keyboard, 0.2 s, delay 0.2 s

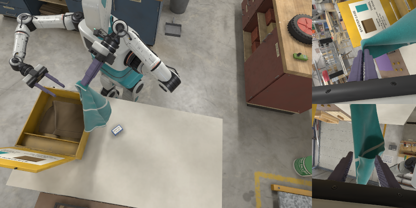R -437 974 503, 86 18 -48, 48 0 87, 58. L -215 700 403, -52 50 -69, 29 87 40, 4. Base. Camera 1330, 10 90 41, 99 -11 0

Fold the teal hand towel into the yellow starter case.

L> w1 e4 x4
